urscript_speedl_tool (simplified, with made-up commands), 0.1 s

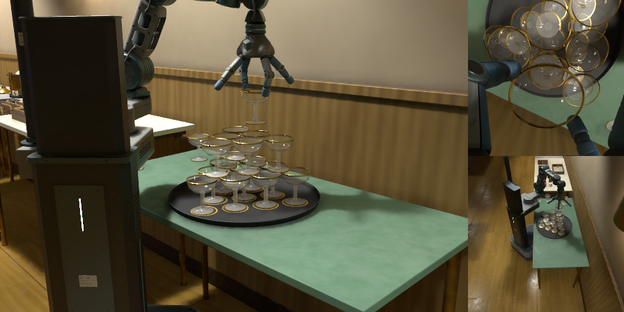R 62 188 1472, 0 100 1, -49 -1 87, 85, tips 0 -51 158, 126 0 136, 0 52 157, -126 0 136. Base. Camera 1227, 0 26 97, 100 2 0

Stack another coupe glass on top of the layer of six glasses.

speedl(in_tool([0.012, -0.088, -0.008, 0.00, 0.00, 0.00]), a=5)
rq_move(144)
set_thumb([0.000, 0.000, 0.000])
set_index([0.000, 0.000, 0.000])
set_middle([0.000, 0.000, 0.000])
set_ring([0.000, 0.000, 0.000])
set_base([0.000, 0.000, 0.00])
